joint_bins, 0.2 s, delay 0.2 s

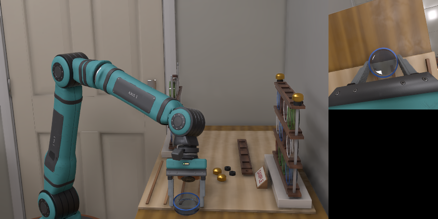R joints 24 12 94 -18 63 -119, 728 -358 26, 7 -33 -94, -98 -21 0, 74. Camera 1047 -1423 560, -32 92 -23, 95 33 -3

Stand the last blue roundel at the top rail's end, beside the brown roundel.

128 127 126 129 131 126 148
